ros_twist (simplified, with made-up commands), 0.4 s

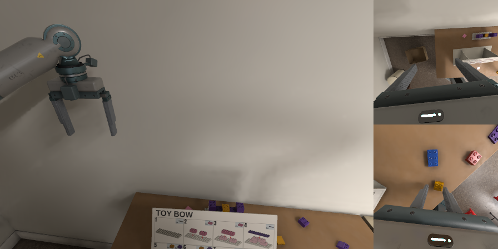R 190 -409 808, 0 0 -100, -88 -47 0, 48. L 598 311 1279, 0 0 -100, 0 -100 0, 128. Base. Camera 145 1 1569, 87 2 -50, 2 -100 0

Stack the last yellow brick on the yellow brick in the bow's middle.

right_twist: {linear: {x: -0.012, y: -0.021, z: -0.022}, angular: {x: 0.00, y: 0.00, z: -0.15}}
right_gripper: {position: 0.048}
left_twist: {linear: {x: 0.000, y: 0.000, z: 0.000}, angular: {x: 0.00, y: 0.00, z: 0.00}}
left_gripper: {position: 0.128}
cmd_vel: {linear: {x: 0.000, y: 0.000}, angular: {z: 0.000}}
